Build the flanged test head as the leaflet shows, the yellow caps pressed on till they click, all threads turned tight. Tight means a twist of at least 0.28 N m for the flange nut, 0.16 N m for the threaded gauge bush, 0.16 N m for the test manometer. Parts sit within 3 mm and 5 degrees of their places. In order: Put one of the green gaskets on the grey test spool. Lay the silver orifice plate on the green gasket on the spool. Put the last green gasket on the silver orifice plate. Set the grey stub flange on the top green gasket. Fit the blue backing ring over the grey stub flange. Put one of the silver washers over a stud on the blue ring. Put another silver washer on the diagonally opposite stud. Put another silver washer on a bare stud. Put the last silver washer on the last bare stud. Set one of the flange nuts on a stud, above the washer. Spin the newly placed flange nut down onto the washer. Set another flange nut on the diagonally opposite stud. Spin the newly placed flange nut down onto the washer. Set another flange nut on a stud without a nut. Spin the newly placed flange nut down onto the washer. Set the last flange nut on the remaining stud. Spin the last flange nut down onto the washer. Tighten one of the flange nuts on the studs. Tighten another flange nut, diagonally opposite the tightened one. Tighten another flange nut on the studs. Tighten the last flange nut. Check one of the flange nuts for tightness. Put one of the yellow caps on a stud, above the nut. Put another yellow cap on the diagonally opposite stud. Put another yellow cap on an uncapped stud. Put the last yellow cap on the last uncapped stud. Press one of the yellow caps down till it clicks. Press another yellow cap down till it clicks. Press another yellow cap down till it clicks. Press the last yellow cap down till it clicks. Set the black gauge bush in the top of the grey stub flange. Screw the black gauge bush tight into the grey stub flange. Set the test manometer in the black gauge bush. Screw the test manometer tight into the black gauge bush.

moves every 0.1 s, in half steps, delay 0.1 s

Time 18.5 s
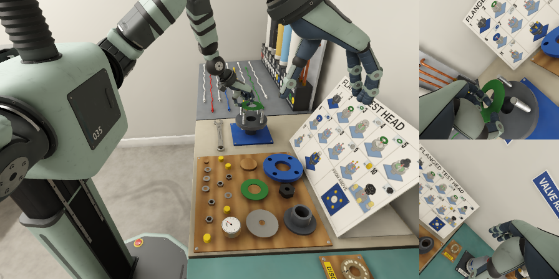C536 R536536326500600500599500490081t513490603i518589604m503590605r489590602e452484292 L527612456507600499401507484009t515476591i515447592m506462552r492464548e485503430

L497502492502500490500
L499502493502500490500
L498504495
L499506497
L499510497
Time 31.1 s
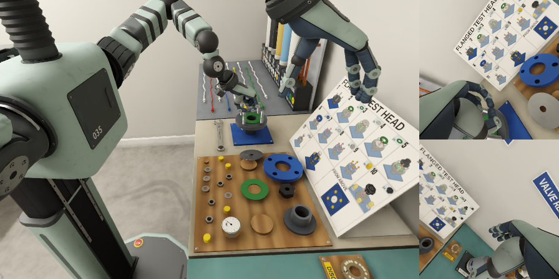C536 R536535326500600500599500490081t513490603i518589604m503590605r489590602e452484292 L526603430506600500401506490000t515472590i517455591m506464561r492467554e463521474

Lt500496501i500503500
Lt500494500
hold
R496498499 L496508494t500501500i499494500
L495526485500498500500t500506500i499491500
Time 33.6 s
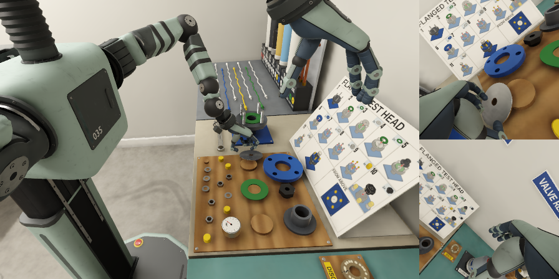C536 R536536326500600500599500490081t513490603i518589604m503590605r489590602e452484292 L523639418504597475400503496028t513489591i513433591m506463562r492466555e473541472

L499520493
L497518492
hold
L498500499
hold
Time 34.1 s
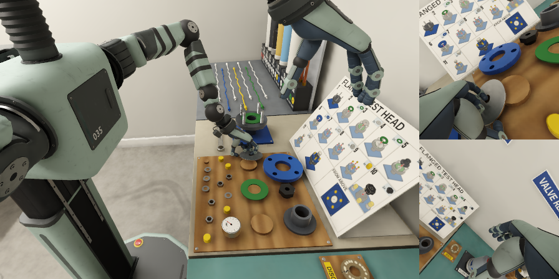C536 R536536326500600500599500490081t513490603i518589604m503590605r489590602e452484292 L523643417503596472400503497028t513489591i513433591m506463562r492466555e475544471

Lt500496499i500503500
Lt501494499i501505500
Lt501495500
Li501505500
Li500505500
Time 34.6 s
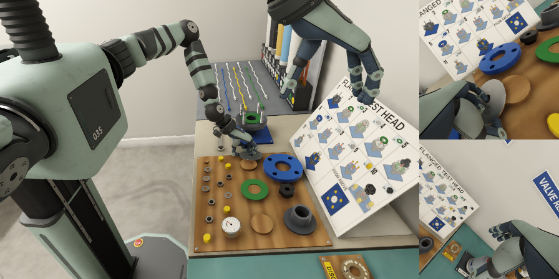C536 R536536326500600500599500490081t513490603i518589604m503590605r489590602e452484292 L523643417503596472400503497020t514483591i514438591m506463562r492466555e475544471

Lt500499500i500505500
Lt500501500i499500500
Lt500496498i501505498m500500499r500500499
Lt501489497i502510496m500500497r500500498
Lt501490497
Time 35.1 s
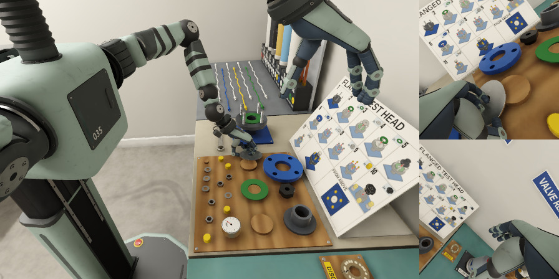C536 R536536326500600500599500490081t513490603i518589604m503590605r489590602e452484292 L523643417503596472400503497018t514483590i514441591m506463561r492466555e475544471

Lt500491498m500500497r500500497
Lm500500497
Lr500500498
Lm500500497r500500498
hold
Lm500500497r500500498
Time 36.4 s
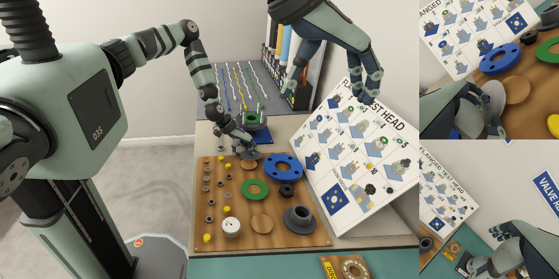C536 R536536326500600500599500490081t513490603i518589604m503590605r489590602e452484292 L523642417503596472400503497018t513482591i514441592m506462553r492465548e475543471

L496494499
L498490499
L498474499
L498454499503500499500
L499426504507496499500t501491497i501511495r500499500
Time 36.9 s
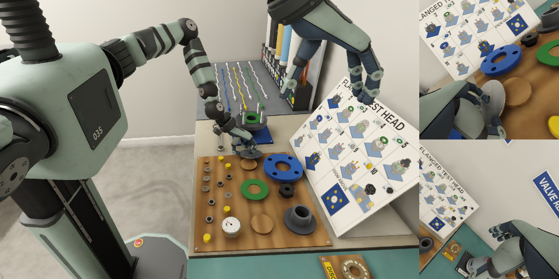C536 R536536326500600500599500490081t513490603i518589604m503590605r489590602e452484292 L523639417503596472400503497017t514482591i514441592m506462552r491464547e472540473

L497404512509494499500t502489496i502513494
L500392522512494498500t502487495i503515493
L503394536513494499500t501485495i503516492e449454520
L506404554513494499500t501483494i503518491e440474526
L510418573512494498500t501481493i503520489
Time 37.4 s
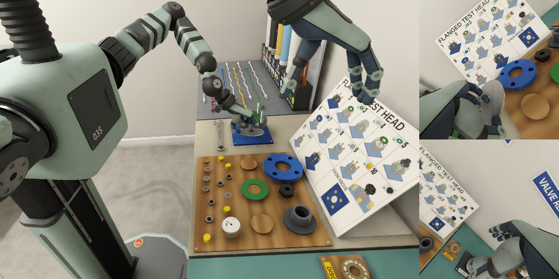C536 R536536325500600500599500490081t513490603i518589604m503590605r489590602e452484292 L524614423506598481400504493017t514482591i514441592m506462552r491464547e459529479

L513440591513492499500
L514466600513492499500e439564534
L514496598512494498500t504482493e451594530
L512522589511494500500e462584519
L507534563511496500500t508482494i492518488
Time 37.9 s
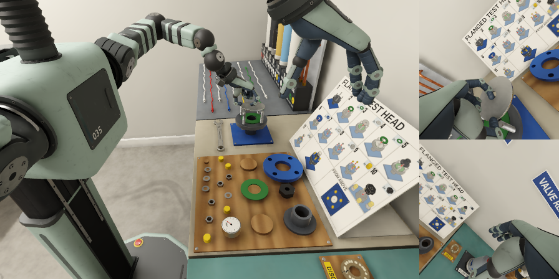C536 R536536326500600500599500490081t513490603i518589604m503590605r489590602e452484292 L528605448507599491401506487015t510480590i526443592m506462552r491463547e443546486

L503534531507496499500
L499520508t509483493i494520486
L497504501i500521487
Lt501482491i504519489
L496498499502500501500t499491497i500505502
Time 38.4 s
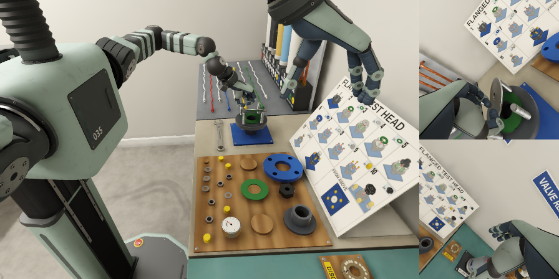C536 R536536325500600500599500490081t513490603i518589604m503590605r489590602e452484292 L528611455508600496401507485000t518468586i518458583m506462552r491463547e442549487

L496500499t497509505i498493509m500501510r501503509
Lt497506504i498496507
Lt498504503i498499505
Li499503501
Lt500496500
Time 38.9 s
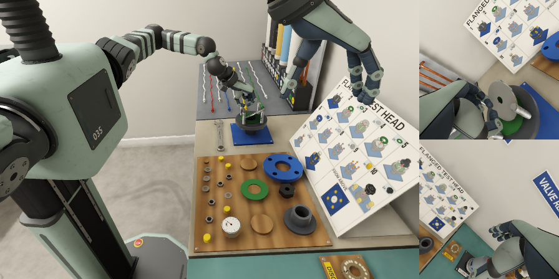C536 R536536326500600500599500490081t513490603i518589604m503590605r489590602e452484292 L528611455507600496401506485001t515472590i516455592m506464562r492467555e442548487

Lt500495500
Lt500497502i499498504
Lt499509510i497485512
Lt500524514i496468514
Lt497537511i496460508
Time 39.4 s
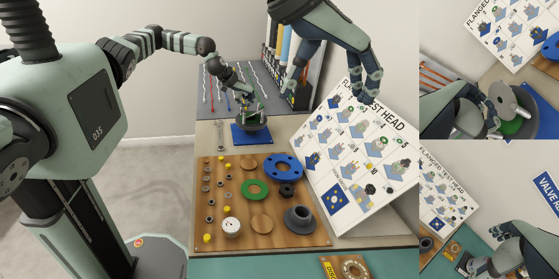C536 R536536326500600500599500490081t513490603i518589604m503590605r489590602e452484292 L528611455507600496401507485004t514473596i514449600m506464562r492466556e442548487

Lt498531505i499470501
Lt499520499i501485498
Lt500510498i502494499
Li501496499
hold
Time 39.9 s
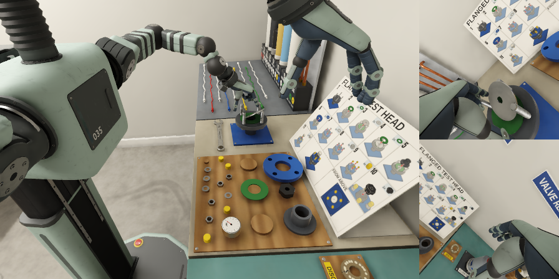C536 R536536326500600500599500490081t513490603i518589604m503590605r489590602e452484292 L528611455507600496401507485058t513509604i513413605m506463562r492466556e442548487

Lt500496501i500504501
L501496498497502497500t500492501i500509501
L503494499495506491500t500489501i500511501
L506490500490512487500t500488500i500510500e467556502
L510486502485516483500t500488500i500510500e461558500
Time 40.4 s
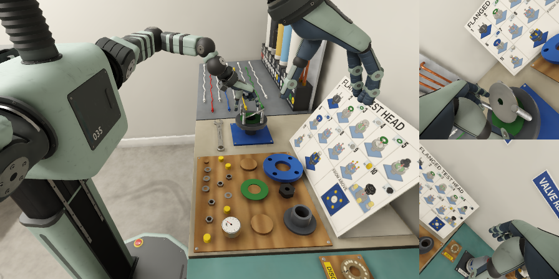C536 R536536325500600500599500490081t513490603i518589604m503590605r489590602e452484292 L529611455511599493401510488046t513502605i513421605m506463562r492466556e438555487

L512488503485518479500t500488500i500510500
L514492503484518476500t500494500i500506500
L514494501481518477500t500495500i500505500
L514496501481518477500t500499500i500502500
L512500503484520476500t501489499i501512499m500500499r500500498
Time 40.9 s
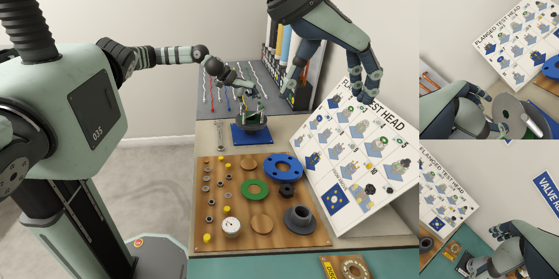C536 R536536326500600500599500490081t513490603i518589604m503590605r489590602e452484292 L534609455527593475404528501029t513489604i513432605m506463562r492466556e430568485

L512504503482520475500t500499500i500502500m499500500r499500500
L510504502483518478500t500495500i500506500e501506498
L510504502484516481500t499503500i499496500r500500501e507502499
L506504500487514484500e510506497
L504504500490510487500
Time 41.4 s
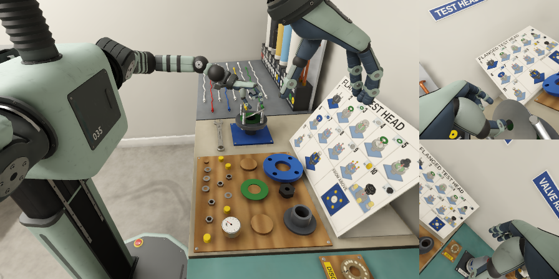C536 R536536326500600500599500490081t513490603i518589604m503590605r489590602e452484292 L538610455538581456413547511022t513485604i513437605m505464562r491467556e429572484

Li500498500
hold
hold
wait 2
L497498497
hold
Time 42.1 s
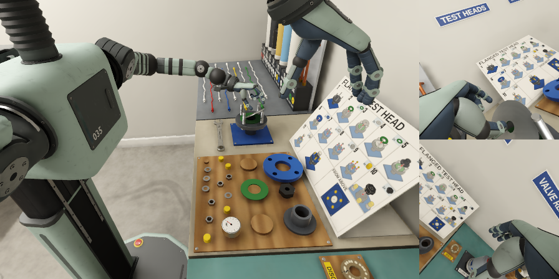C536 R536536326500600500599500490081t513490603i518589604m503590605r489590602e452484292 L539611455540578452415551512025t512487604i513435605m505464562r492466556e430573484

L497496497
L497496497
hold
hold
L501506496
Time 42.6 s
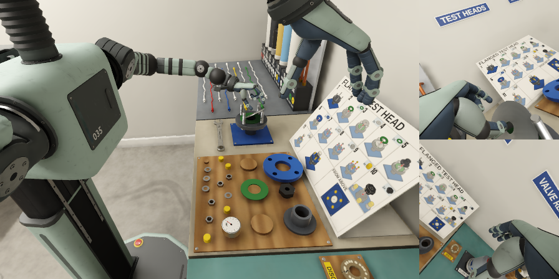C536 R536536326500600500599500490081t513490603i518589604m503590605r489590602e452484292 L538610455540578452415551512025t512487604i513435605m505464562r492466556e430573484

L507514492
L507514492
L505512493
L503510493
L503508493
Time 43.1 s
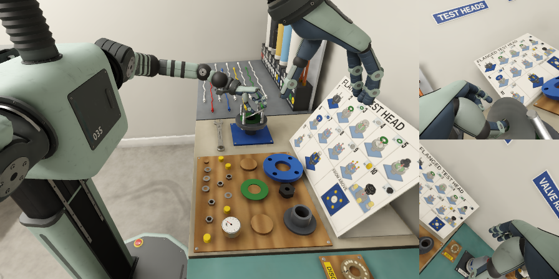C536 R536536326500600500599500490081t513490603i518589604m503590605r489590602e452484292 L541614453540578452415551512025t512487604i513435605m505464562r492466556e432574483

L500504494
hold
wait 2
Lt500498500i500502500
Lt500495500i500505500
hold
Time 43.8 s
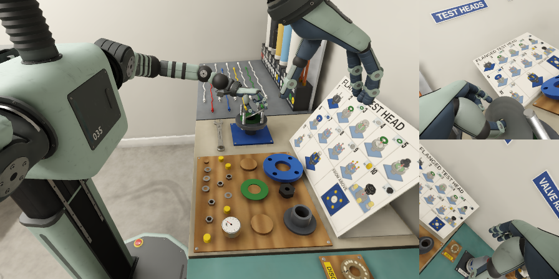C536 R536536326500600500599500490081t513490603i518589604m503590605r489590602e452484292 L541615453540578452415551512024t512486604i513435605m505464562r492466556e433575483

Lt500496500i500504500
Lt500501500i500504500
Lt500498500i500502500
Lt501487497i501513497m501500498r500500498
Lt502476493i503522493m501500497
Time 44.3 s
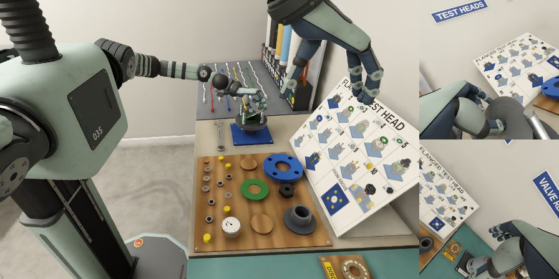C536 R536536326500600500599500490081t513490603i518589604m503590605r489590602e452484292 L541615453540578452415551512018t512482604i513439605m505464562r492466555e433575483

Lt503473491i504526491r500500497
Lt502475491i503523491m500500497
Lt502479492i501513495r500500498
Lt502480493i500508498m500500497r500500498
Lt501481492r500500498
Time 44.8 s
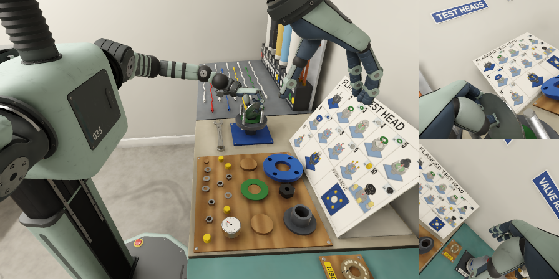C536 R536536326500600500599500490081t513490603i518589604m503590605r489590602e452484292 L541615453540578452415551512000t514472602i515456600m506463558r492466552e433575483

L498496499t502479491m500500498r500500498
L498488499t501479491i500510496m500500498r500500498
L496478499
L494468498t501480492i501510496m499500498r500499498
L494464500
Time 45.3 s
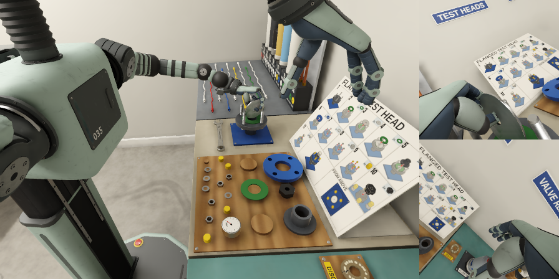C536 R536536326500600500599500490081t513490603i518589604m503590605r489590602e452484292 L541611453540578452415551512000t515471603i514456601m506462556r492466549e432573483

L493466501502498501500e498470510
L494472500507496503500e498468510
L495484496513492505500i500508497m500500498r500499499e497476507
L497492497519486507500
L497496497522484509500
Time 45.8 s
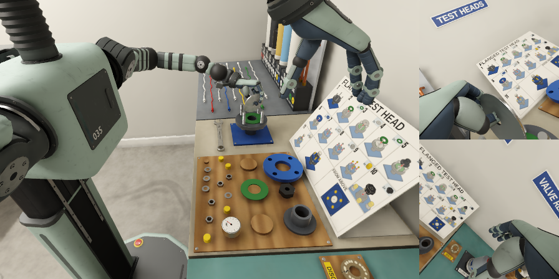C536 R536536326500600500599500490081t513490603i518589604m503590605r489590602e452485292 L540607454540584462412547511001t515472603i514456601m506461554r492465548e431567486

L497494497524484510500
L496496499525484512500
L496496499525482512500
L499496497523482512500
L497498497523482512500
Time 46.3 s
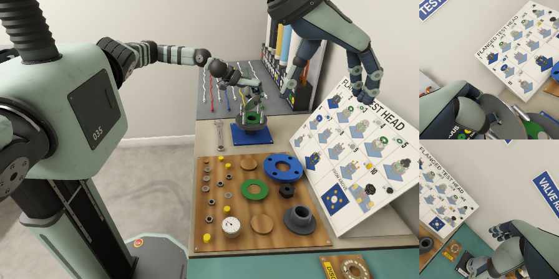C536 R536536326500600500599500490081t513490603i518589604m503590605r489590602e452484292 L540607454534593488407535506001t515472603i514456601m506460554r492465547e435559487

L496498499526484510500t499479491r500499499
L496498499526484510500
L496498499523482512500
L496498499523482512500
L496498499525484512500e578398462
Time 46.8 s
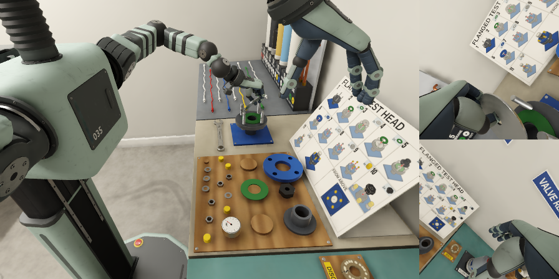C536 R536536326500600500599500490081t513490603i518589604m503590605r489590602e452484292 L540607455524596514403525497001t515472603i514456601m506460554r492464546e449540485

L496498499525484512500
L496498499523482512500
L496500499523482512500
L498500499524484510500
L498498499524484510500t499478490i502507497
